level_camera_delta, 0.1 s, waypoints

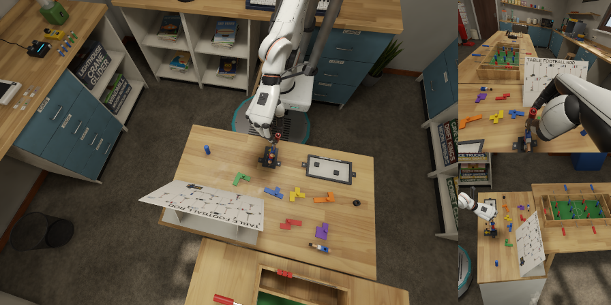R 133 703 367, 33 90 -28, -61 -2 -79, 4, tips 22 48 176, 23 82 178, 9 64 89, -15 61 80, -31 60 72. Base. Camera 958, -5 91 40, 100 6 0

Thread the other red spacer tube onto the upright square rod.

R500537499500502500496t502514496i502485495m500499500r500500500l501499501 B500500500
